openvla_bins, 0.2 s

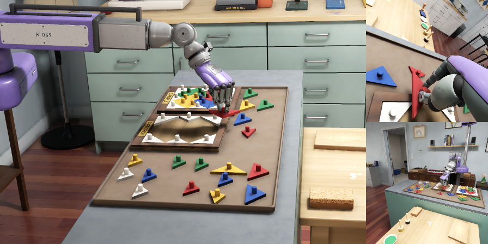R 113 -42 1740, 6 92 38, 77 20 -61, 0, tips 16 39 122, 16 62 122, 7 33 74, -8 29 66, -17 31 59. Base. Camera 688, -6 -93 -37

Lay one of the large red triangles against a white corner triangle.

109 125 137 132 193 154 0 128 128 128 128 128 128 128 128 128 128 128 128 128 128 128 128 128 128
